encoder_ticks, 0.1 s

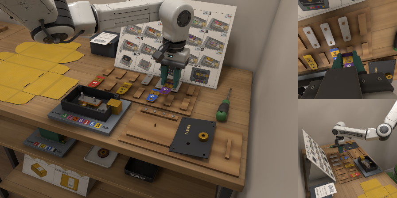R joints -36 48 77 78 -46 -91 -37, 824 -91 922, 1 0 -100, 1 -100 0, 31. Torso joints 608. Base. Camera 155 -299 1368, 74 31 -60, 41 -91 4
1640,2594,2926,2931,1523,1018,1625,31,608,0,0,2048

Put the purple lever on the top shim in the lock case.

1538,2619,3001,3033,1480,995,1776,0,608,0,0,2048
